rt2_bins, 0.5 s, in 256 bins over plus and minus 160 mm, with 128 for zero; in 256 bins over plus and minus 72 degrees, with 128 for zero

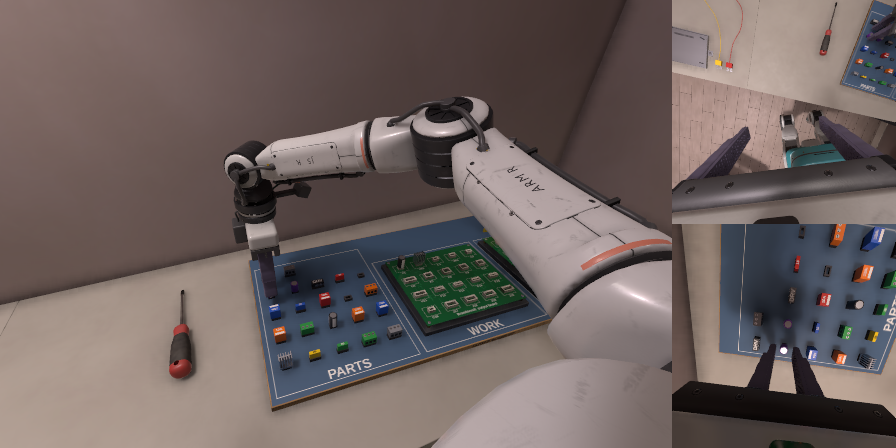R 576 -280 52, 0 0 -100, -91 41 0, 30. L 349 130 397, 0 0 -100, 0 -100 0, 128. Base. Head -42 34. Camera 135 -60 523, 61 -56 -57, -68 -74 0

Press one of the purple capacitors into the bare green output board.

0 128 128 116 128 128 128 196 128 128 128 128 128 128 0 128 128 128 128 128
